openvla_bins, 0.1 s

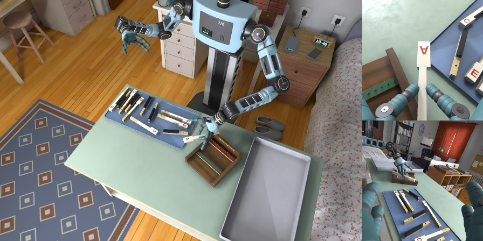R -244 -396 1404, 48 77 -43, -83 24 -50, 112, tips 19 -66 131, 19 66 131, -19 66 131, -19 -66 131. L 88 75 1326, -67 56 50, -28 -81 52, 112, tips 19 88 119, 19 -88 119, -19 -12 133, -19 12 132. Base. Camera 1254, 0 -55 -83

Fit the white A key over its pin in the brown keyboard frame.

128 128 128 128 128 128 255 128 128 128 128 128 128 128 128 128 128 128 128 138 142 119 129 121 117 255 128 128 128 128 128 128 128 128 128 128 128 128 128 128 128
